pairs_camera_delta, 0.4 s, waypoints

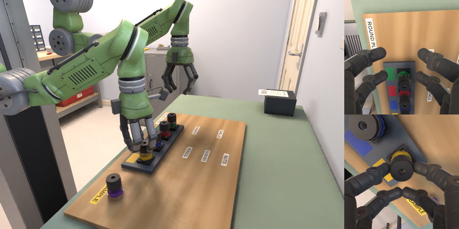R -86 80 555, 3 91 41, 54 33 -77, 27, tips 18 -21 147, 18 22 147, -18 7 142, -18 -6 142. L 28 -94 786, 2 91 41, 91 15 -39, 41, tips 19 28 146, 18 -29 147, -18 -28 147, -18 28 147. Base. Camera 374, -2 -91 -40

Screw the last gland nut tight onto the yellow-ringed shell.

R: position x=+5 y=+2 z=-5 rotation rx=-0.5 ry=-22.0 rz=-9.5 grip=+8 thumb thumb_x=+0 thumb_y=-6 thumb_z=+0 index index_x=+0 index_y=+5 index_z=+0 middle middle_x=+0 middle_y=+9 middle_z=+1 ring ring_x=+0 ring_y=-9 ring_z=+1 | L: position x=+0 y=+0 z=+0 grip=+1 thumb thumb_x=+0 thumb_y=+0 thumb_z=+0 index index_x=+0 index_y=+0 index_z=+0 middle middle_x=+0 middle_y=+0 middle_z=+0 ring ring_x=+0 ring_y=+0 ring_z=+0 | base forward=+0 left=+0 turn_left=+0.0
